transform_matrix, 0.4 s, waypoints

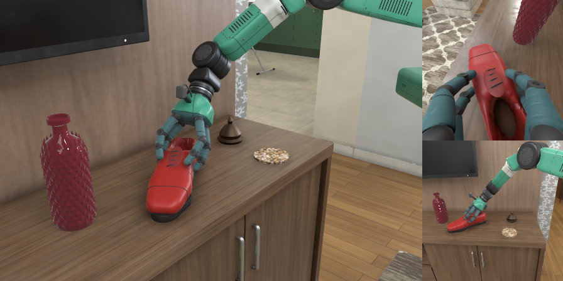R 775 185 853, 35 61 -71, 88 -48 1, 52, tips 18 -37 150, 18 31 151, -18 48 151, -18 -40 152. Camera 736 998 1231, -4 -92 -39, -100 5 -2
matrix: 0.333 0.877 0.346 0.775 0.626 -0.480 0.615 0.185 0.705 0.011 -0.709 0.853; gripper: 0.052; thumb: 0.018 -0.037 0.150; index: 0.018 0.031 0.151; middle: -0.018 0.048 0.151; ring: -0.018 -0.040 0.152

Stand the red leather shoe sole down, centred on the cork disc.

matrix: 0.329 0.889 0.317 0.764 0.636 -0.457 0.622 0.186 0.698 -0.003 -0.716 0.848; gripper: 0.126; thumb: 0.018 -0.064 0.146; index: 0.018 0.082 0.139; middle: -0.018 0.073 0.143; ring: -0.018 -0.075 0.142
